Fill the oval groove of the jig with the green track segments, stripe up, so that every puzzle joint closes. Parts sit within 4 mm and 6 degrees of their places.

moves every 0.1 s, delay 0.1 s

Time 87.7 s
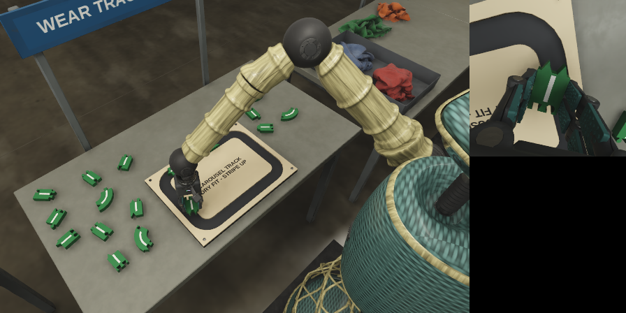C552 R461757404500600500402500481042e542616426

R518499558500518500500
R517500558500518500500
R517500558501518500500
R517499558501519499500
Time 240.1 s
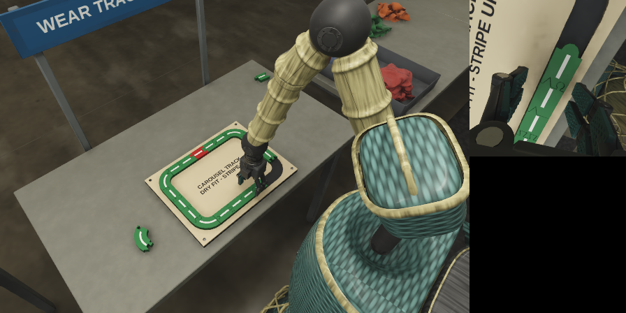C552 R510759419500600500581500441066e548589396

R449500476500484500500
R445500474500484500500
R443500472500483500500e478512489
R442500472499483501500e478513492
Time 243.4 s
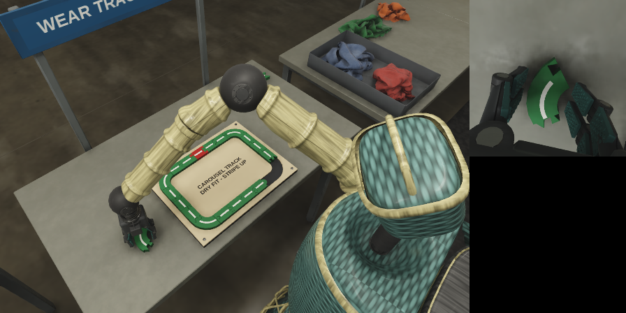C552 R418769375500600500593500537066e504633405

hold
hold
hold
hold
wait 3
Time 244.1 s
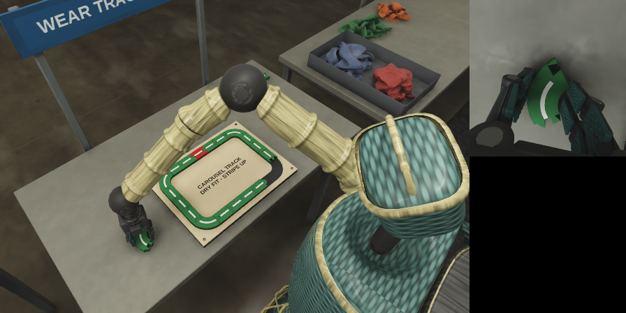C552 R418769375500600500593500537051e504633405

R500498500
R500492500
R502485501500498500500
R506479503500493499500
R512476506500488499500
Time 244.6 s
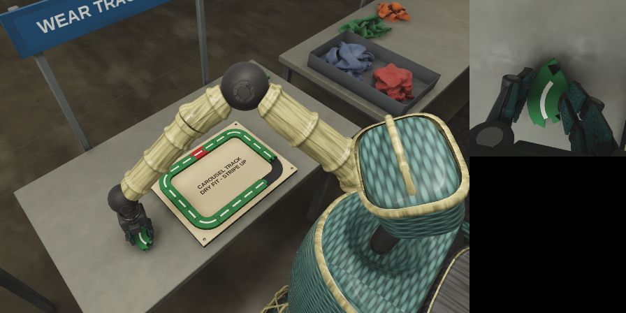C552 R418766375500600500592500538051e506631406

R520480512500481500500e521487526
R529488517499474500500
R539495523499471500500
R546498527500470499500e533491540
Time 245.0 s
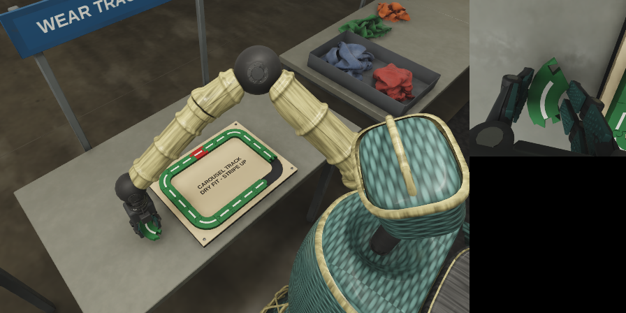C552 R426758380500600500578500563051e514626416

R551499529500470499500e537493543
R554499531500470499500e541494544
R555500533500470499500e544496544
R555500533500470499500e546498543
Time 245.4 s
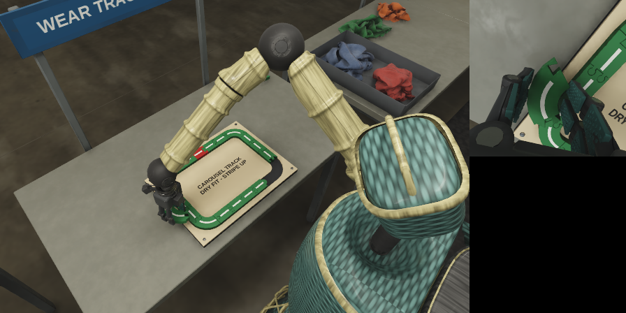C552 R448757393499600500541500591051e531622435

R555500532500470499500e548500541
R555500532500470499500e552502540
R556500532500470499500e555505538
R555499533500470499500e558507536
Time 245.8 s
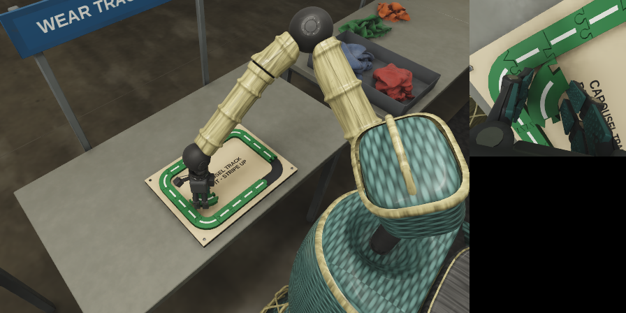C552 R472757407500600500496500600051e552622453

R555499532501470500500e561509534
R555500532501470500500e564511531
R555500532500470499500e567513527
R555500533500470499500e570515522
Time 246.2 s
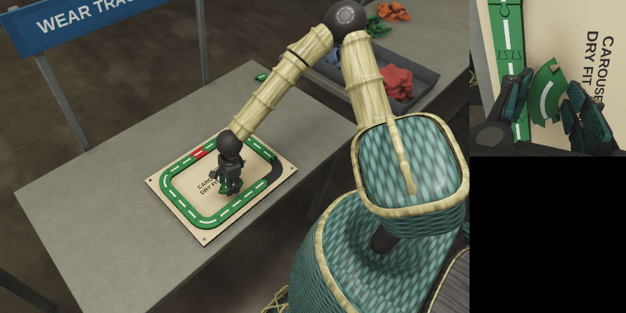C552 R497757422499600500452500587051e580625469

R555500533501470499500e574518519
R555500532501470499500e576521515
R551500530501470499500e573523510
R546501527501471499500e568525506
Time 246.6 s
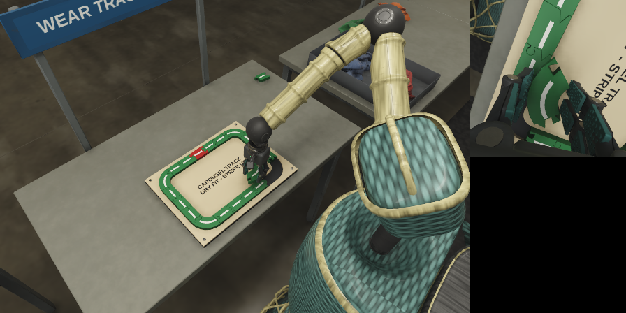C552 R521757436499600499417499556051e613634478

R538502523501472499500e556524502
R530504518501474498500e544521501
R519505512501480498500e527515501
R511505508500487499500e514509500
